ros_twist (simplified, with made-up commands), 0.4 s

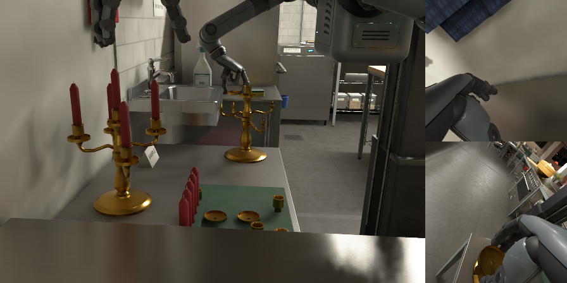R 362 -456 1027, 1 -1 -100, -96 26 -1, 50, tips 17 14 124, 27 80 125, 6 80 124, -14 43 56. L 461 489 1262, 0 0 -100, -82 -58 0, 96, tips 17 13 122, 29 -106 123, 6 -107 125, -18 -107 121. Base. Camera 321 1035 1280, 8 -95 -30, -100 -8 1

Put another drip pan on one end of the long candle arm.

right_twist: {linear: {x: 0.001, y: 0.000, z: -0.055}, angular: {x: 0.00, y: 0.00, z: 0.00}}
right_gripper: {position: 0.035}
right_thumb: {thumb_x: 0.000, thumb_y: 0.000, thumb_z: 0.000}
right_index: {index_x: 0.000, index_y: 0.000, index_z: 0.000}
right_middle: {middle_x: 0.000, middle_y: 0.000, middle_z: 0.000}
right_ring: {ring_x: 0.000, ring_y: 0.000, ring_z: 0.000}
left_twist: {linear: {x: 0.000, y: 0.000, z: 0.000}, angular: {x: 0.00, y: 0.00, z: 0.00}}
left_gripper: {position: 0.096}
left_thumb: {thumb_x: 0.000, thumb_y: 0.000, thumb_z: 0.000}
left_index: {index_x: 0.000, index_y: 0.000, index_z: 0.000}
left_middle: {middle_x: 0.000, middle_y: 0.000, middle_z: 0.000}
left_ring: {ring_x: 0.000, ring_y: 0.000, ring_z: 0.000}
cmd_vel: {linear: {x: 0.000, y: 0.000}, angular: {z: 0.000}}
